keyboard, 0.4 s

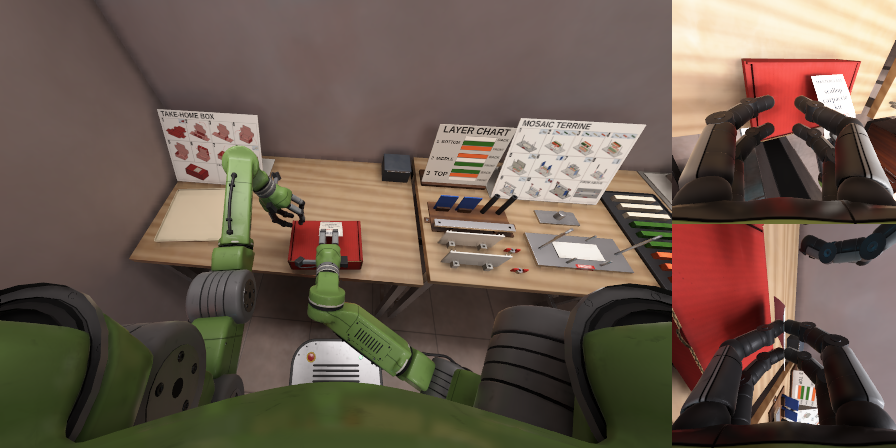R -20 620 351, 1 41 91, 0 -91 41, 0, tips 19 -5 146, 18 6 146, -18 5 146, -18 -6 146. L -134 611 412, 37 93 0, 93 -37 0, 21, tips 19 19 147, 18 -19 147, -18 -19 147, -18 19 147. Base. Head 0 57. Camera 784, 0 84 54, 100 0 0

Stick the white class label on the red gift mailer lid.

R> a1 f8 s1 L> d15 f5
